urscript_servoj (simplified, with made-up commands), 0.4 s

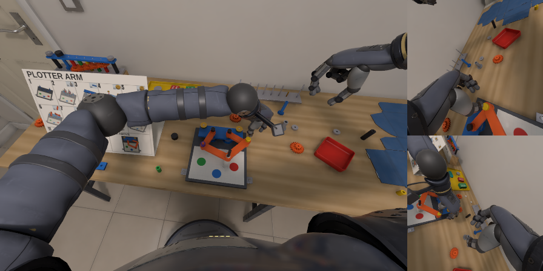R joints 12 72 24 129 90 -94 11, 390 -350 1109, 0 -1 -100, 91 42 0, 30, tips 16 24 124, 24 69 126, 7 70 125, -10 40 66, -22 39 59. L joints 76 -5 -89 88 -125 61 -142, 428 -234 926, 0 0 -100, -49 87 0, 28, tips 15 -26 125, 24 -69 126, 6 -69 126, -10 -40 66, -21 -39 59. Torso joints 693. Base. Camera 121 -10 1392, 55 -8 -83, -14 -99 0
right: servoj([0.2149, 1.2494, 0.4266, 2.2440, 1.5675, -1.6448, 0.1920])
right: rq_move(175)
right: set_thumb([0.016, 0.024, 0.124])
right: set_index([0.024, 0.069, 0.126])
right: set_middle([0.007, 0.070, 0.125])
right: set_ring([-0.010, 0.040, 0.066])
right: set_little([-0.022, 0.039, 0.059])
left: servoj([1.3332, -0.0921, -1.5533, 1.5405, -2.1862, 1.0726, -2.4804])
left: rq_move(180)
left: set_thumb([0.015, -0.026, 0.125])
left: set_index([0.024, -0.069, 0.126])
left: set_middle([0.006, -0.069, 0.126])
left: set_ring([-0.010, -0.040, 0.066])
left: set_little([-0.021, -0.039, 0.059])
set_torso([0.693])
set_base([0.000, 0.000, 0.0000])

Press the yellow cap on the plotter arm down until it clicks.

right: set_middle([0.007, 0.069, 0.125])
right: set_little([-0.021, 0.039, 0.059])
left: servoj([1.3077, -0.0867, -1.5743, 1.5327, -2.2118, 1.0434, -2.4765])
left: set_thumb([0.015, -0.025, 0.125])
left: set_index([0.024, -0.068, 0.126])
set_base([0.000, 0.000, -0.0005])
